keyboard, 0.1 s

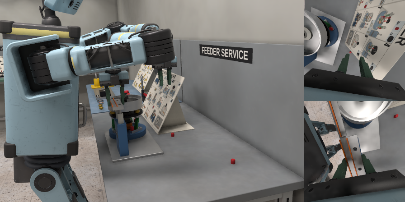R -161 271 1095, -1 100 0, 97 1 24, 43. L 48 249 1335, 0 100 0, 92 0 39, 31. Base. Camera 494, -2 24 97, 100 6 0

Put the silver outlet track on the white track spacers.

R> f2 x10
